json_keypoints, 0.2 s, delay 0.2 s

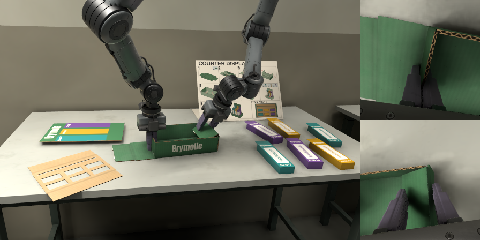R 196 -35 63, 51 -6 -86, -44 -87 -20, 41. L 294 163 15, 1 0 -100, -54 -84 0, 6. Base. Camera -410 855 481, 60 -72 -34, -76 -65 3
{"right": {"points": [134.5, -27.4, 165.9, 209.7, -7.7, 69.5, 182.6, -61.4, 56.9]}, "left": {"points": [293.1, 162.6, 134.9, 286.5, 151.4, 14.9, 300.9, 173.6, 15.0]}, "base": [0.0, 0.0, 0.000]}

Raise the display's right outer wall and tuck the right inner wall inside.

{"right": {"points": [137.9, -5.8, 143.4, 214.4, -17.1, 48.1, 187.9, -61.1, 45.9]}, "left": {"points": [291.6, 160.8, 128.0, 285.4, 150.1, 8.1, 298.7, 170.8, 8.0]}, "base": [0.1, 0.0, 0.000]}
